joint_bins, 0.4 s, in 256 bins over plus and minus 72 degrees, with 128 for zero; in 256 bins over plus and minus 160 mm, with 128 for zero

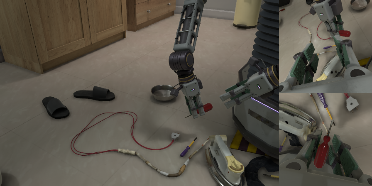R joints 47 29 -98 58 91 -52 44, 455 -188 165, -24 22 -95, -34 -93 -12, 28. L joints 8 27 -54 95 38 -32 -24, 441 -41 300, 36 -65 -68, -89 -45 -4, 50. Torso joints 17. Camera 1084 489 756, -41 -77 -49, -88 48 -2

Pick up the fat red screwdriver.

128 128 135 126 140 121 143 0 123 126 131 129 124 131 133 112 128
